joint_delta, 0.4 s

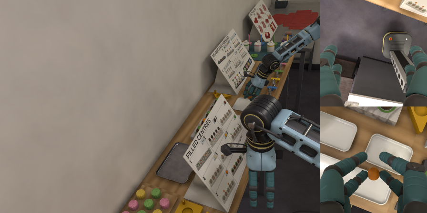R joints 64 103 -95 120 -115 33 -65, 407 -435 942, 49 4 -87, 9 -100 0, 18, tips 19 -17 131, 19 17 131, -19 18 132, -19 -18 132. L joints 152 75 -128 106 110 -107 119, 394 380 1225, 0 0 -100, 0 -100 0, 112, tips 19 66 131, 19 -66 131, -19 -66 131, -19 66 131. Torso joints 785. Base. Camera 427 865 1823, 30 -77 -56, -95 -23 -19

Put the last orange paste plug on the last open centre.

R525297557343485591586501t500501499i500500500m500496498r500503498 L501501500501500499500500 B500500500
